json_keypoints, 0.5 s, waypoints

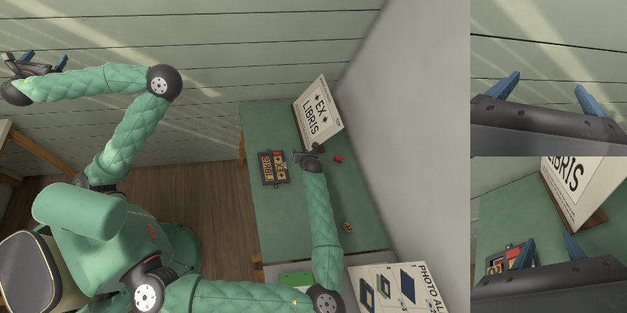R 943 -174 960, 53 55 -65, 71 -70 0, 55. L 241 669 1346, 67 74 -7, 73 -67 -10, 110. Base. Camera 298 -349 1947, 32 33 -89, 76 -65 4
{"right": {"points": [879.5, -239.3, 1037.3, 916.4, -147.3, 959.9, 970.2, -200.0, 959.5]}, "left": {"points": [160.4, 580.1, 1354.0, 288.4, 624.8, 1338.8, 193.4, 712.5, 1352.4]}, "base": [0.0, 0.0, 0.000]}

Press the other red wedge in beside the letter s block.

{"right": {"points": [1011.0, -354.8, 1033.5, 1078.4, -281.7, 956.5, 1110.3, -349.8, 956.6]}, "left": {"points": [159.8, 580.7, 1353.8, 287.9, 625.4, 1338.6, 192.8, 713.1, 1352.0]}}
